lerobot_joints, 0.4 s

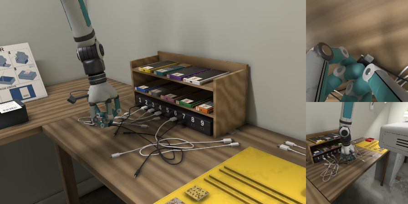R joints -22 49 117 -37 19 35, 475 116 46, 6 -19 -98, 93 38 -2, 14, tips 0 -14 132, -21 7 91, 8 14 132, 14 1 115, 10 -10 116. Torso joints 808. Base. Camera 159 -779 459, 45 82 -34, 86 -50 -7
{"j1.pos": -21.9, "j2.pos": 49.0, "j3.pos": 116.7, "j4.pos": -36.9, "j5.pos": 18.7, "j6.pos": 35.2, "grip.pos": 9, "thumb_x.pos": 0.0, "thumb_y.pos": -14.1, "thumb_z.pos": 131.7, "index_x.pos": -20.9, "index_y.pos": 6.9, "index_z.pos": 90.9, "middle_x.pos": 8.2, "middle_y.pos": 14.4, "middle_z.pos": 132.3, "ring_x.pos": 14.2, "ring_y.pos": 1.0, "ring_z.pos": 115.4, "little_x.pos": 10.0, "little_y.pos": -9.5, "little_z.pos": 116.1, "t1.pos": 808.3, "forward.pos": 0.0, "left.pos": 0.0, "turn_left.pos": 0.0}

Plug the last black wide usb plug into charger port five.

{"j1.pos": -20.5, "j2.pos": 47.7, "j3.pos": 120.4, "j4.pos": -52.5, "j5.pos": 10.3, "j6.pos": 59.1, "grip.pos": 0, "thumb_x.pos": 0.0, "thumb_y.pos": -9.3, "thumb_z.pos": 127.9, "index_x.pos": -20.1, "index_y.pos": 6.8, "index_z.pos": 93.1, "middle_x.pos": 6.0, "middle_y.pos": 9.8, "middle_z.pos": 128.8, "ring_x.pos": 13.4, "ring_y.pos": -4.6, "ring_z.pos": 110.4, "little_x.pos": 12.4, "little_y.pos": -4.6, "little_z.pos": 111.1, "t1.pos": 808.3, "forward.pos": 0.0, "left.pos": 0.0, "turn_left.pos": 0.0}
